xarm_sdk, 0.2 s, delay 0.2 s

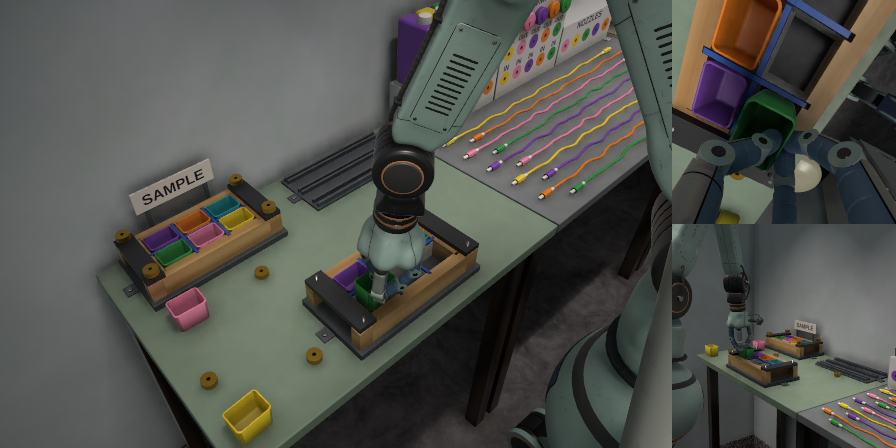R 295 146 866, 9 2 -100, -99 5 -9, 0, tips 0 -10 147, 6 3 146, -6 4 146. Base. Camera -93 534 1496, 59 -46 -67, -65 -76 -5
arm.set_servo_cartesian([294.6, 146.2, 866.4, -174.9, 1.5, -92.9])
arm.set_gripper_position(0)
arm.move_thumb(0.0, -9.9, 146.9)
arm.move_index(6.2, 3.3, 145.9)
arm.move_middle(-5.7, 3.9, 145.6)
base.move(0.0, 0.0, 0.0)

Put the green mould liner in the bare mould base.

arm.set_servo_cartesian([294.3, 147.0, 846.7, -174.8, 1.5, -92.9])
arm.move_thumb(0.0, 4.7, 138.9)
arm.move_index(-3.3, -7.7, 137.9)
arm.move_middle(5.4, -8.0, 136.6)
